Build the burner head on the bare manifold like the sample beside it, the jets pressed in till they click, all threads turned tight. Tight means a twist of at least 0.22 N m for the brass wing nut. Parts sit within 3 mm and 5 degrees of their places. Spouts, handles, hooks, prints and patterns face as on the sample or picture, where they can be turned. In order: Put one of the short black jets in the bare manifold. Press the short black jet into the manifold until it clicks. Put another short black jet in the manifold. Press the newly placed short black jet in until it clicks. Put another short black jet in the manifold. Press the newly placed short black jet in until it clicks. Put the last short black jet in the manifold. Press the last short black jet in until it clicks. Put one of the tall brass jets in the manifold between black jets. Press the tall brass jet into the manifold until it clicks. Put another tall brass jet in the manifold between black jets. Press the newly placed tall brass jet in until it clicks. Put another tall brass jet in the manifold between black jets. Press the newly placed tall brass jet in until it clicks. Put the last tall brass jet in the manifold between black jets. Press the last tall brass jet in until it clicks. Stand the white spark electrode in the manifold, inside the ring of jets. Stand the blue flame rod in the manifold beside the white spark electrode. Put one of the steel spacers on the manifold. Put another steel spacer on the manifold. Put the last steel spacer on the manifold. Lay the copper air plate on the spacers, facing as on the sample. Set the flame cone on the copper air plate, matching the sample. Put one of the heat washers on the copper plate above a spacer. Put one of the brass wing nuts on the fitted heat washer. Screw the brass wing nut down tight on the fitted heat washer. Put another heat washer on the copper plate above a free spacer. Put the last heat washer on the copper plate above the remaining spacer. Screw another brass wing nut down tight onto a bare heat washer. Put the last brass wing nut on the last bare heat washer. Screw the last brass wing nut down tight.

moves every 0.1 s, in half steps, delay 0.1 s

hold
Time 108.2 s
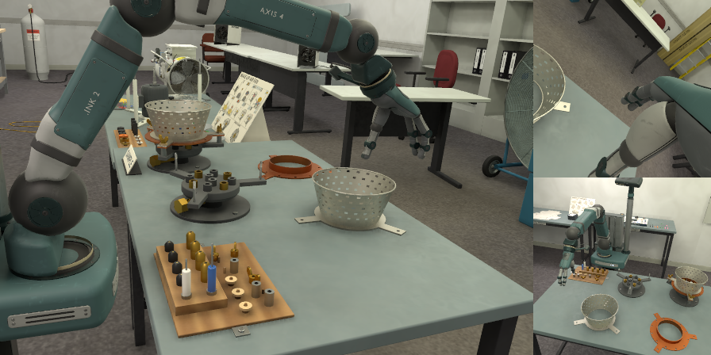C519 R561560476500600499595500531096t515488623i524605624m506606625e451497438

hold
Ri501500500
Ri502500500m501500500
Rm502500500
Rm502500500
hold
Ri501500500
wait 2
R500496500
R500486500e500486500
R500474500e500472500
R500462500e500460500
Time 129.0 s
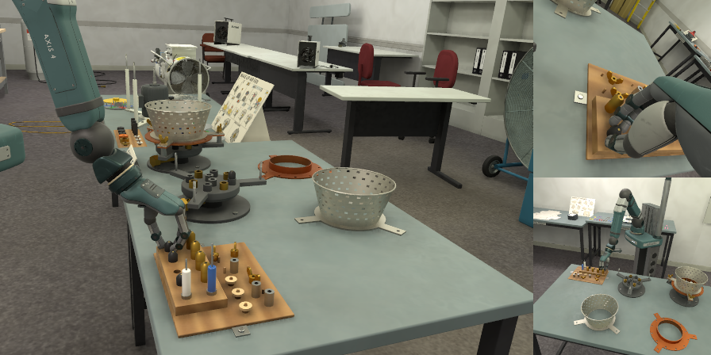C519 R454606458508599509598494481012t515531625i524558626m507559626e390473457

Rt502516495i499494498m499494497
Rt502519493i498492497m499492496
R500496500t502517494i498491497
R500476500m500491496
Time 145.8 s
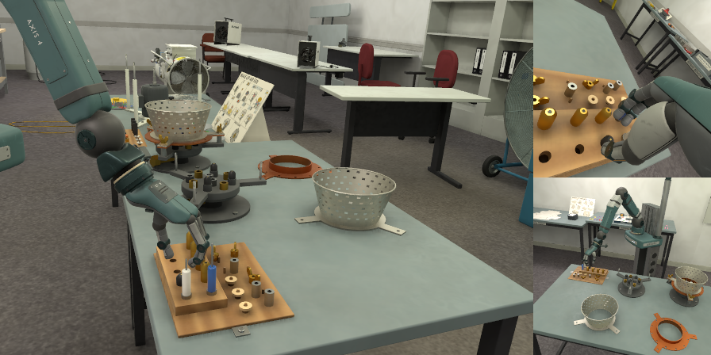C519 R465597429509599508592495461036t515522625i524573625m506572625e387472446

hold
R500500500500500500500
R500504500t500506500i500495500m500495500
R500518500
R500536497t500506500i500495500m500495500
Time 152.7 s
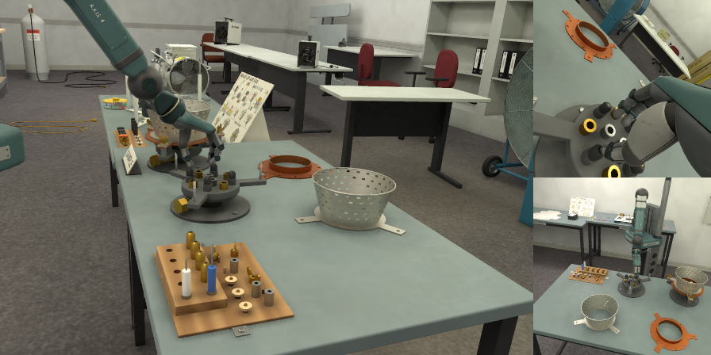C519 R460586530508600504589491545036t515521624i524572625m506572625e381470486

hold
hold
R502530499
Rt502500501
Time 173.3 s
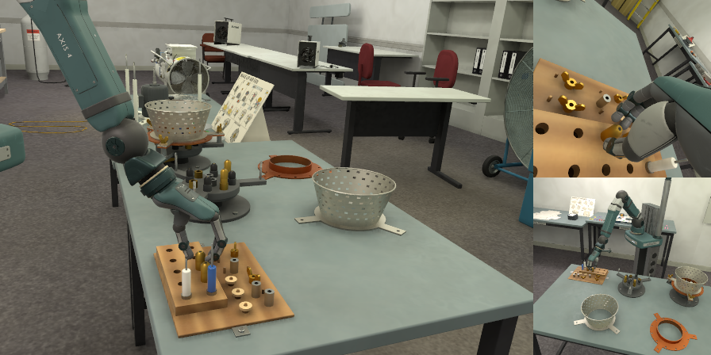C519 R471603442506600499599494484021t516528625i524564626m506564626e393477451

Rt500504500i500495500m500494500
R500500500t500504500i500495500m500494500
Rt499505500i500494500m500494500
Rt499500500i500494500m500500499
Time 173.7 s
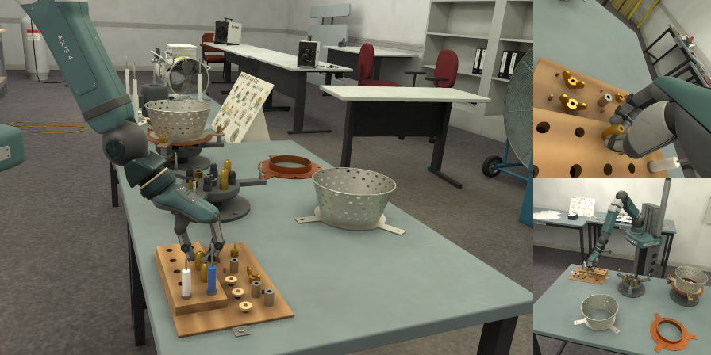C519 R471603442506600499599494484012t516531625i524559626m506558626e393477451

Rt500505498i499498499m500497498
Rt501512496i499496498m499494497
Rt501516495i498495497m499492497
R500496500t501514496
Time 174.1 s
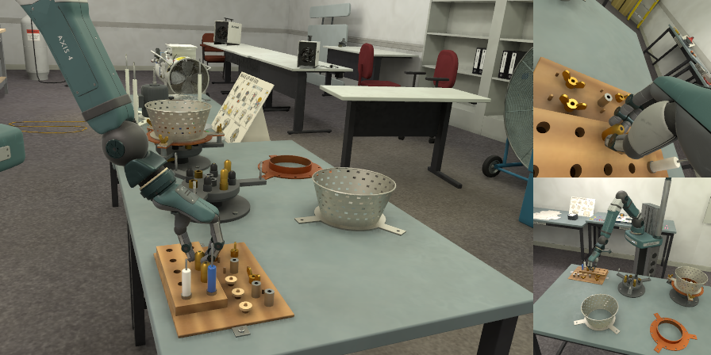C519 R471603442506600499599494484010t516533624i524558625m506557626e393477451

R500476500m500493497
R500452503
R497426512500498500500
R495408526500494500500
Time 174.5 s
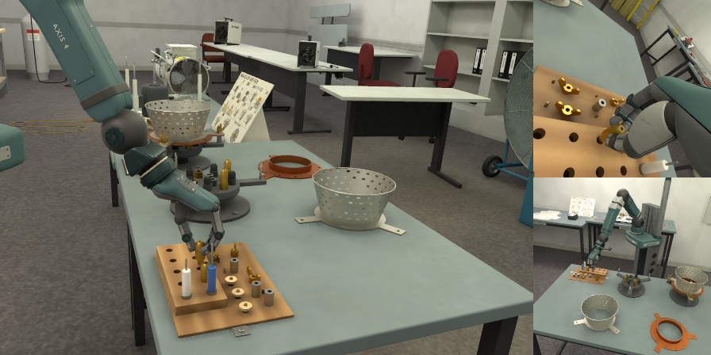C519 R471594443506600499599494485010t516533624i523558625m506557626e388472452

R492408550500490500500t501514496i499494498
R491422572500486500500t501516495i499493498m500492497
R490442587500482500500t501518494i499492497m500491496
R488458598500480500500i498491497
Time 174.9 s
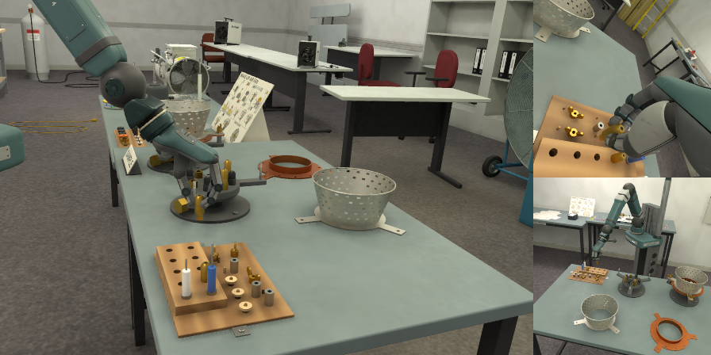C519 R469577456507600499600493495010t516533624i524558625m507558626e376462458

R484476606501480502500m499490495
R483486609501478502500
R485494611500478500500
R484500613500476500500
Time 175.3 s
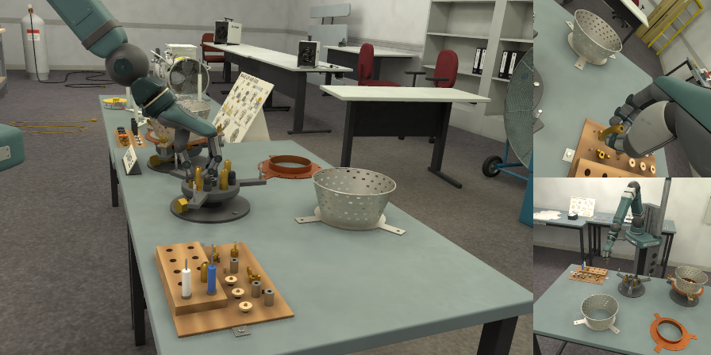C519 R466573479506600500599494511009t516533624i523558625m506557625e372460465

R484504613500478500500
R484508613501478502500
R483510612500478500500
R483512612502478499500
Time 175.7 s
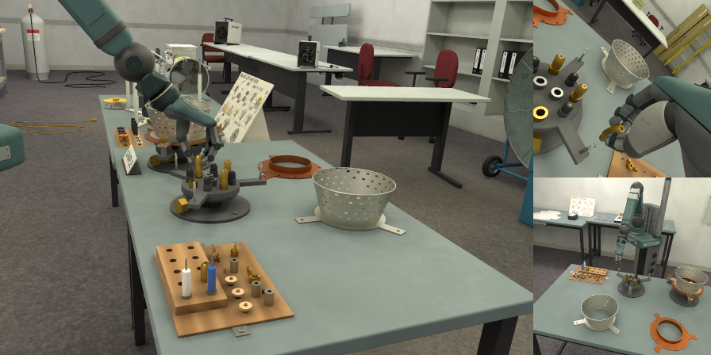C519 R462574502506600501596494528009t516533624i523558625m506557625e373461473

R483512612502478499500
R483514612500478500500
R483518609500480500500
R484522603502482499500
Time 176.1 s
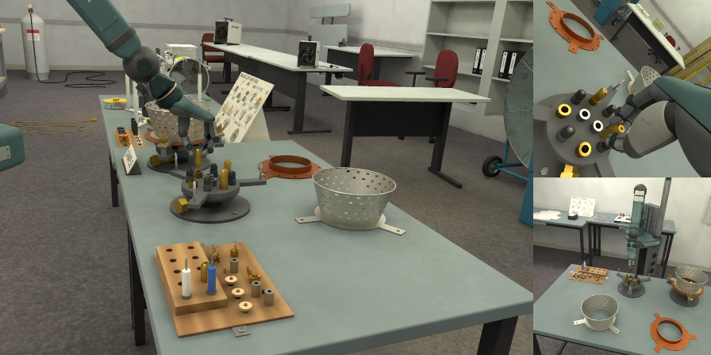C519 R459578525505600502590494543009t516533624i523558625m506557625e375465482

R486526579502486499500
R489526553500490500500
R495516526
R497506510
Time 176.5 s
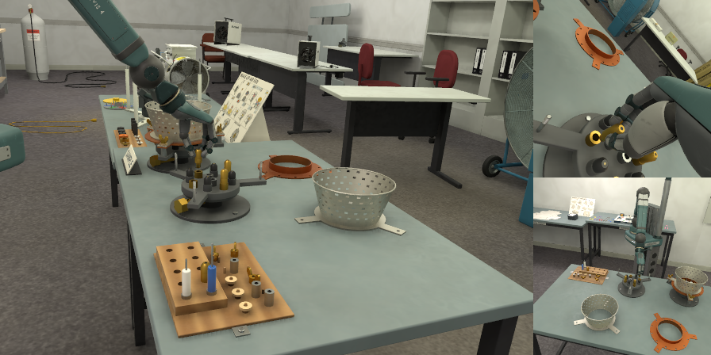C519 R457583536505600502587494550009t516533624i523558625m506557625e378468487

hold
hold
R500504503499496498500
R501510504495492496500
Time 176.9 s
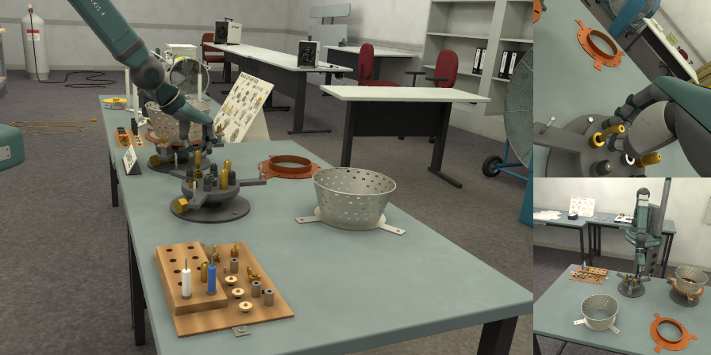C519 R457583537506600502586494550009t516533624i523558625m506557625e378469488

R500516503496492498500
R500518500
R500520500
R500518500500500500500
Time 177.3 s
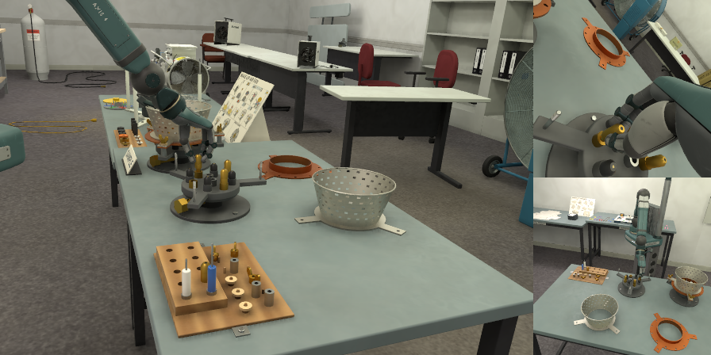C519 R457587537507600500584494553009t516533624i523558625m506557625e380471489

R500512500
hold
hold
R500504500t500509497i499496498m500495498
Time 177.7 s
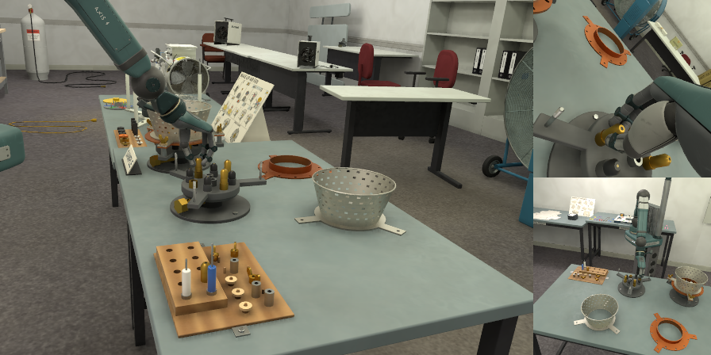C519 R457588537507600500584494553009t515533624i523557625m506557625e381471490

R499506498t500501500i500500501m500499500
R499504498t500498500i500502500m500502500
R500496500t500496500i500504500m500504500
R503478500t500490499i500511499m500512499
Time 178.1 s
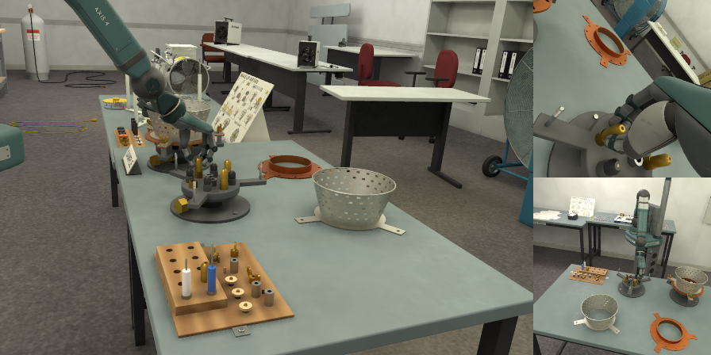C519 R457588537507600500584494553015t515530624i523560626m506560626e381471490

R507462502502502499500t500487499i500514499m500515499
R516462505504504499500t500493500i500510500m500510500
R527472510506506498500i500504500
R527488510504506499500
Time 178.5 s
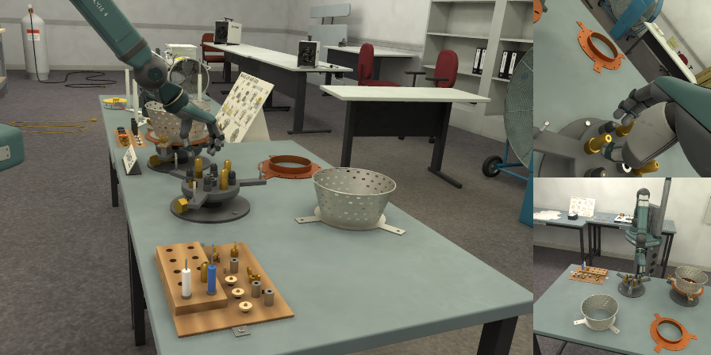C519 R461581539508600503586492551038t515520624i524573625m506573625e379470488

R520500507504504499500t500501500m500499500
R511514504
R503524500
R499526498
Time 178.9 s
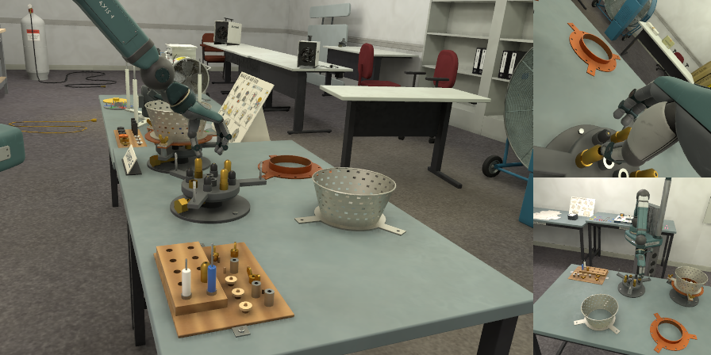C519 R464582540508600504587491549035t516522624i524572625m506572625e381472489

R499530498
R502530499t499498501
R502530499500500500500
Rt500499502
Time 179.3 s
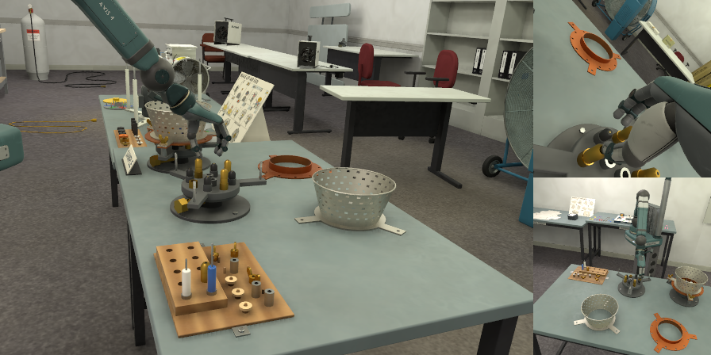C519 R464583540508600504587491549035t515522623i524572625m506572625e382472490

Rt500499502
R502526499
R500508497
R501486492t501498501
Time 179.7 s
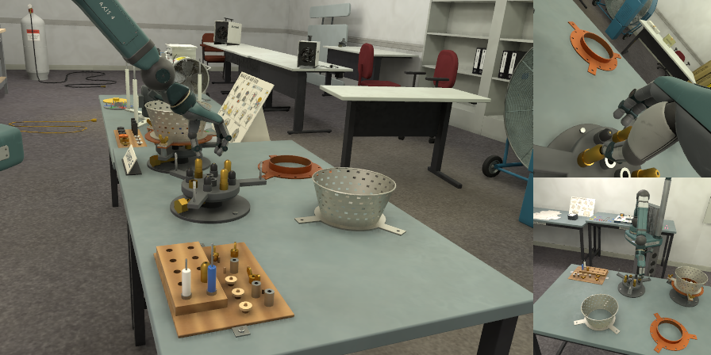C519 R463582540507600504587492549035t514523625i524572625m506572625e381472489

R505472466500506497500t501497501
R507464438502512499500t500499500
R509478411502516499500t500500499
R510496396500518500500t500501499
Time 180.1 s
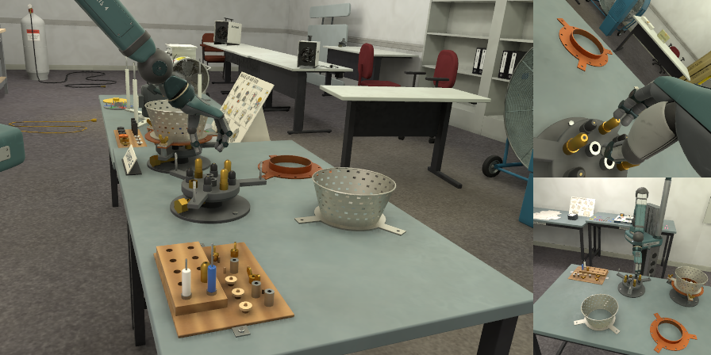C519 R465577528508600504590491542037t515521625i524572625m506572625e378467483

R511506387498520501500
R513510386498520501500
R513516386500522500500
R513518386500522500500
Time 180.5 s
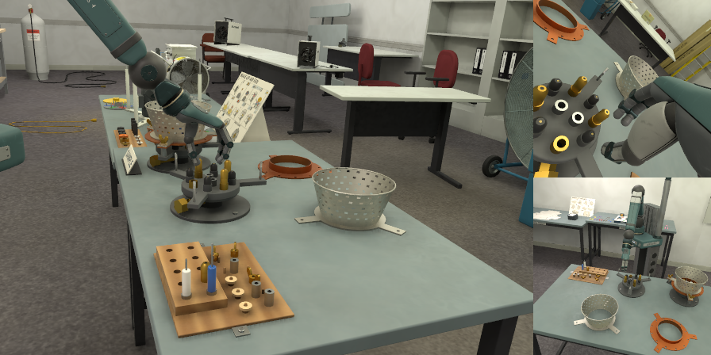C519 R467579505508600503596492528036t515521624i524572625m506572625e378465475

R512520385498522501500
R512522385498522501500
R513524386498522501500
R513524386498522501500
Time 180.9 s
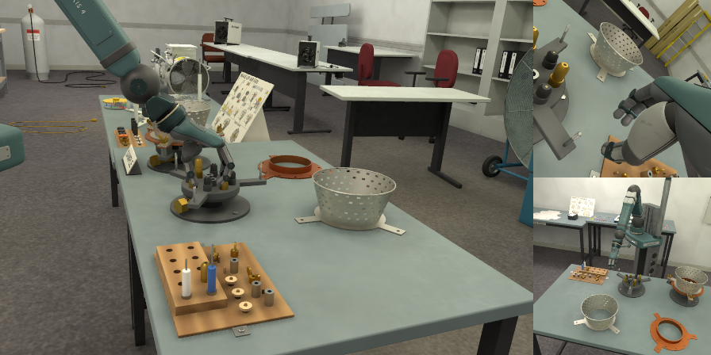C519 R469583485507600501599493514036t515521624i524572625m506572625e380466469

R512522385500522500500
R510522386500522500500
R510522386500522500500
R510524386498522501500
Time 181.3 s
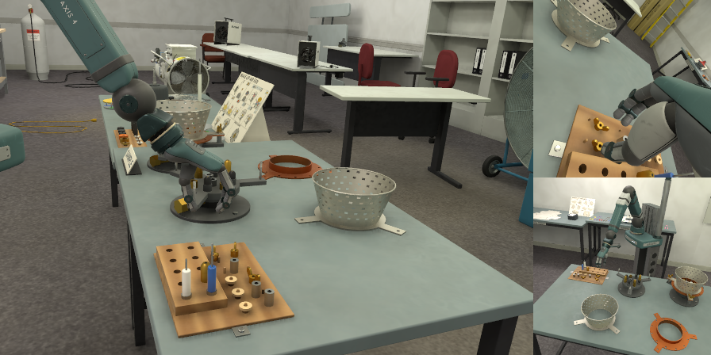C519 R472589458507600500600493495036t515521624i524572625m506572625e385469459

R510522386498522501500
R511522393500520500500
R508518412500516500500
R506512434500512500500
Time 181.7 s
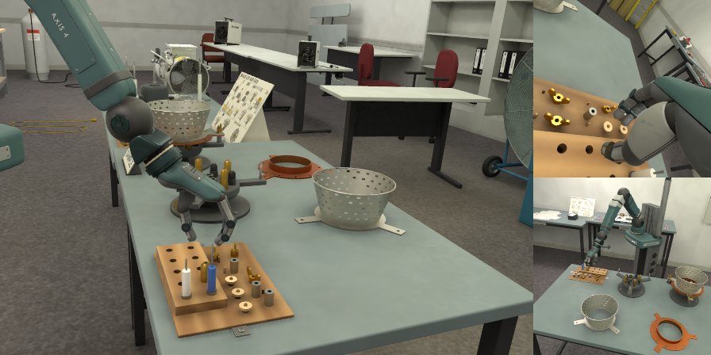C519 R475593437506600499598494480036t515521624i524572625m506572625e389473450

R503506463
R499502486
hold
hold
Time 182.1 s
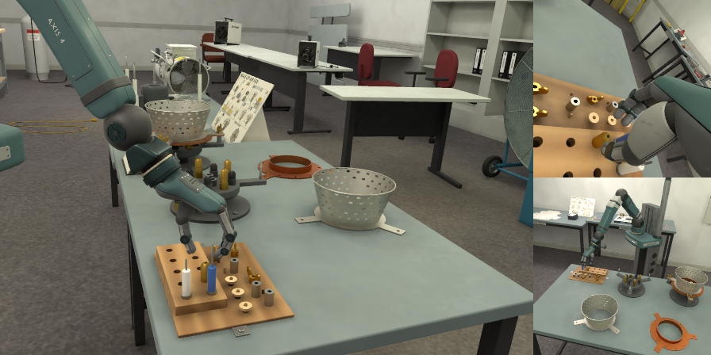C519 R475594432506600499597494478036t515521624i524572625m506572625e390474448

R500518497500500500500t500505500i500496500m500495500
R500536497
R502542499i500496500m500495500
R502536499t500504500i500496500m500495500
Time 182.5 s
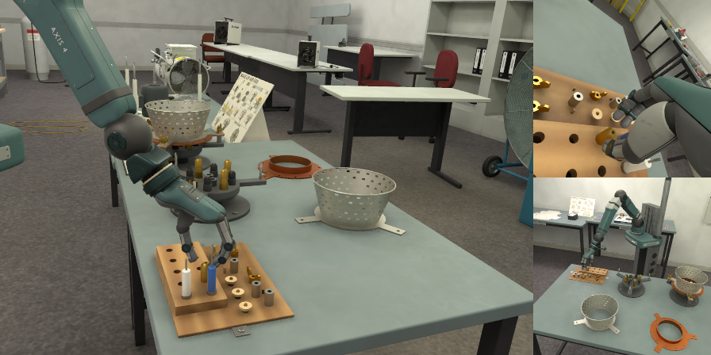C519 R475600432506600499597494478027t515526624i523568625m506567625e393478447

R500520500t500504500i500496500m500495500
Rt500504500i500496500m500495500
Rt500504500i500496500m500495500
Rt500504500i500496500m500495500
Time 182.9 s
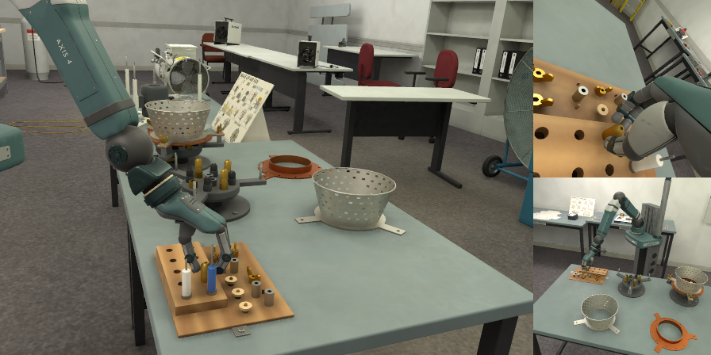C519 R475603432506600499597494478018t516530624i524564625m506562625e394479447

Rt500504500i500496500m500495500
Rt499500500i500496500m500499500
Ri500496500
Ri500496500
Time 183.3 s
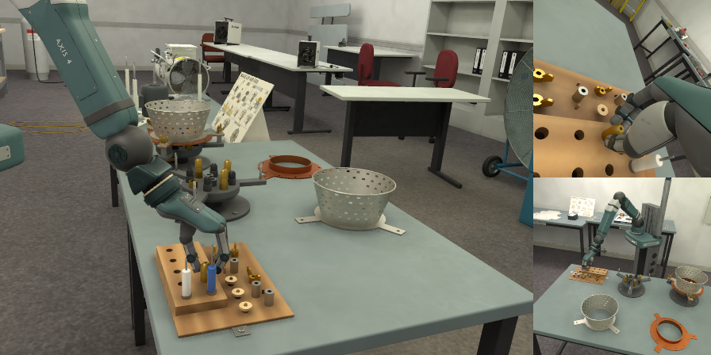C519 R475603432506600499597494478014t515531625i524559625m506559626e394479447

Rt500504499i500499500m500497499
R499496498t501512497i499497499m500494498
R498478501t502518494i499494497m499491496
R501454504
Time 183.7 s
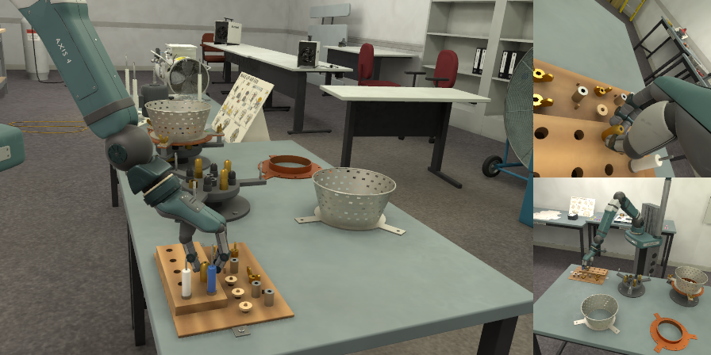C519 R475601432506600499597494478010t515533624i524558625m506558626e393478447

R503432520500496500500t501512496i499495498m500493497
R506422542500490500500t501511497
R512434571500486500500
R516454593500482500500t501513496i498493498
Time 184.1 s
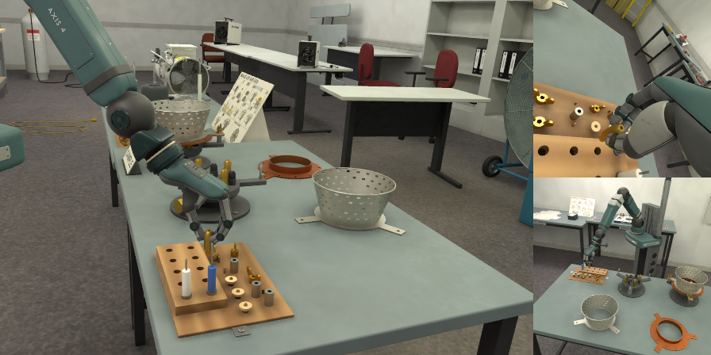C519 R476586441506600499598494484010t516533624i524559625m507558625e386470452

R517476604500480500500t501515495i498492497m499492496
R515490611500478500500t501517494m499491496
R506496612500478500500t501514495i499493497m499493496
R496498612501480502500t500512496i499494498m500494497
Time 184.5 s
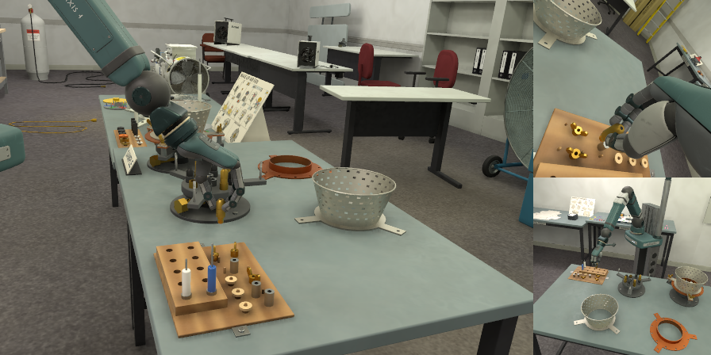C519 R479583463506600499600494500009t516534624i524559625m506557625e385469461

R485498611501480502500t500514496i499493498m500493497
R475498611500478500500t501516495i498492498m500492497
R465498608502478499500t501517494i498491497
R458500605502480499500m500491496
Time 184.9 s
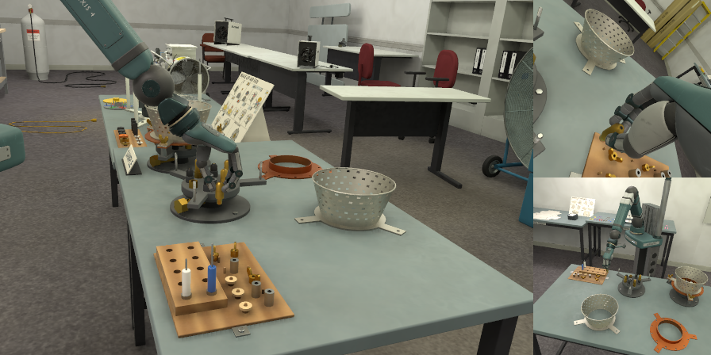C519 R474583486506600500599494515009t516534624i524559625m506558625e383468469

R454500603500480500500
R450500601501478502500
R446498599500478500500
R446498595500480500500
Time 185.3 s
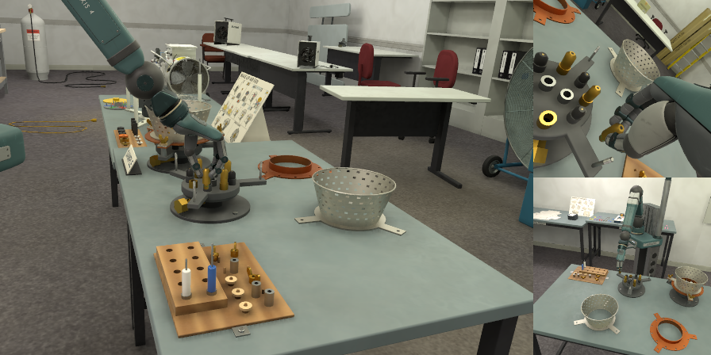C519 R464583506506600501595494531009t516534624i524558625m507558625e379466476

R454500576501484502500
R469498555501488502500
R483498530t500514495i499493497m499493496
Rt500511497i499494498m499494497
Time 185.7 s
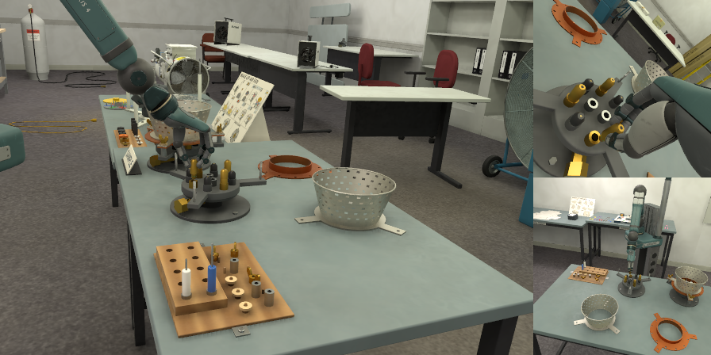C519 R457583518505600502592494539009t516534624i524558625m507558625e376465480

R497500502
hold
hold
R501506502500498497500
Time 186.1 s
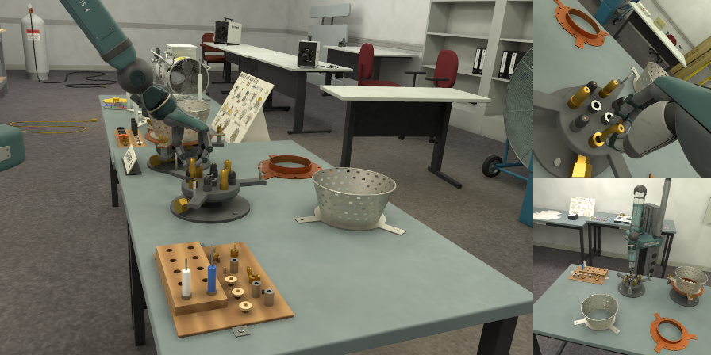C519 R456583518505600502592494539010t516533624i524558625m506558625e376465480

R502514503
R501518502
R500518500
R499520498
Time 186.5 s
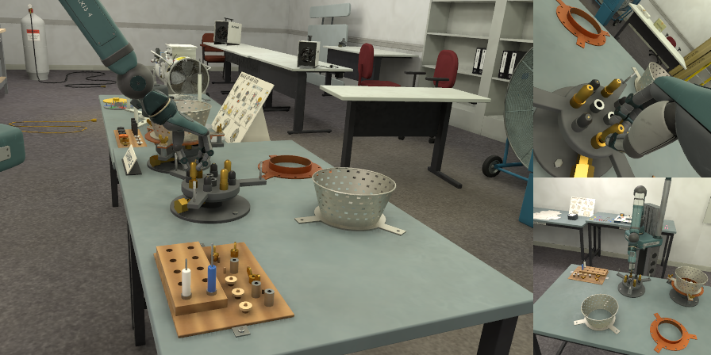C519 R457586519506600502592493540010t516533624i524558625m506558625e377466481

R500518500
R500512500
hold
Rt501513496i498493498
